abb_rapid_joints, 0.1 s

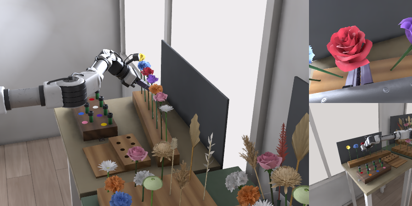R joints 2 92 -94 78 42 -73 79, 895 380 151, 78 7 -62, 11 -99 2, 4. Torso joints 664. Camera 679 -1294 927, 13 88 -45, 99 -14 1
MoveAbsJ [1.8,91.8,-94.2,78.1,41.8,-73.0,79.3], vmax, fine, tool0;
g_MoveTo 4.3;
Set_torso [663.7];

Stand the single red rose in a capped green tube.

MoveAbsJ [1.8,93.2,-94.3,78.2,43.2,-73.2,79.1], vmax, fine, tool0;
g_MoveTo 6.4;
